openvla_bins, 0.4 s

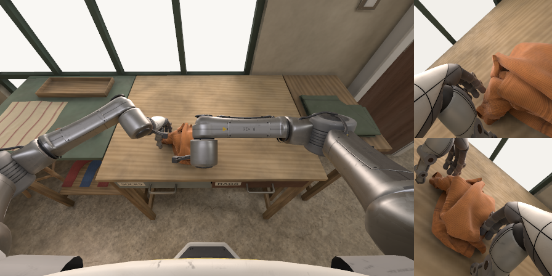R -24 78 716, 0 60 80, 0 -80 60, 52, tips 13 17 134, 25 85 135, 7 85 135, -11 85 131. L -187 -1 781, 0 61 80, -18 78 -60, 76, tips 11 -5 134, 25 -97 136, 6 -96 135, -11 -97 131. Base. Head 0 53. Camera 1453, 0 -60 -80

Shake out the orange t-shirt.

128 129 129 128 128 128 128 128 128 128 128 128 128 128 128 128 128 128 128 128 130 130 128 128 128 187 128 128 128 128 128 128 128 128 128 128 128 128 128 128 128 128 128
